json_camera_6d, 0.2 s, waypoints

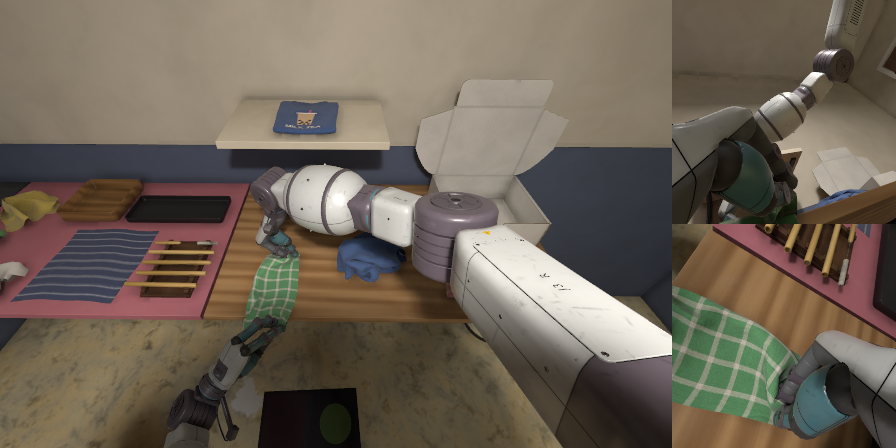R -138 89 917, 52 62 58, -82 19 54, 0, tips 20 50 154, 30 64 155, 6 61 155. L -151 260 747, 67 -41 62, -9 78 62, 0, tips 18 -50 153, 31 -61 154, 5 -63 155. Base. Head 0 43. Camera 1505, 0 -73 -68
{"right": {"position": [-0.138, 0.089, 0.917], "rotation": [-0.225, 0.762, -0.607, -0.821, 0.187, 0.539], "gripper": 0.000, "thumb": [0.020, 0.050, 0.154], "index": [0.030, 0.064, 0.155], "middle": [0.006, 0.061, 0.155]}, "left": {"position": [-0.151, 0.260, 0.747], "rotation": [0.737, 0.471, -0.484, -0.093, 0.781, 0.618], "gripper": 0.000, "thumb": [0.018, -0.050, 0.153], "index": [0.031, -0.061, 0.154], "middle": [0.005, -0.063, 0.155]}, "base": [0.000, 0.000, 0.000], "head": [-0.001, 0.752]}

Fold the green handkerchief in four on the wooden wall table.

{"right": {"position": [-0.138, 0.089, 0.917], "rotation": [-0.225, 0.762, -0.607, -0.821, 0.187, 0.539], "gripper": 0.000, "thumb": [0.022, 0.053, 0.152], "index": [0.029, 0.065, 0.154], "middle": [0.006, 0.067, 0.154]}, "left": {"position": [-0.151, 0.260, 0.747], "rotation": [0.737, 0.471, -0.485, -0.093, 0.781, 0.617], "gripper": 0.000, "thumb": [0.022, -0.053, 0.151], "index": [0.030, -0.065, 0.154], "middle": [0.006, -0.067, 0.153]}, "base": [0.000, 0.000, 0.000], "head": [-0.003, 0.752]}
